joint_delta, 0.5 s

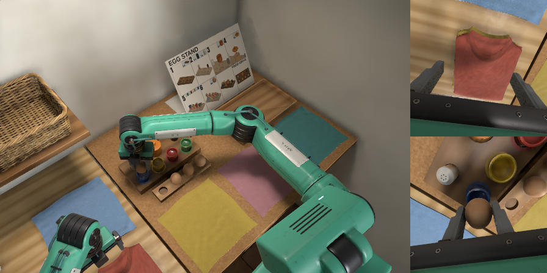R joints 91 10 -85 67 -91 95 -78, 690 -1 113, 0 0 -100, -71 -71 0, 42. L joints 95 60 -80 121 100 -101 62, 477 281 169, -1 0 -100, 0 -100 0, 110. Torso joints 524. Base. Camera 90 266 1070, 44 -43 -79, -69 -72 1

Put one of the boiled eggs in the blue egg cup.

R497499498498497495499497 B500500500
